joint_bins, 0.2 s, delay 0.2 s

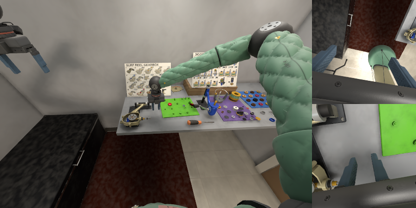R joints 108 26 -126 107 -81 59 -111, 702 -44 880, 0 0 -100, 9 -100 0, 31. L joints 126 76 -105 113 106 -106 38, 603 499 1233, 0 0 -100, 0 -100 0, 110. Torso joints 656. Base. Head -4 41. Camera 128 -3 1426, 75 -5 -66, -7 -100 0

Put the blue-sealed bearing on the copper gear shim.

121 144 134 123 122 136 114 71 128 128 128 128 128 128 128 255 129 128 128 128 128 128
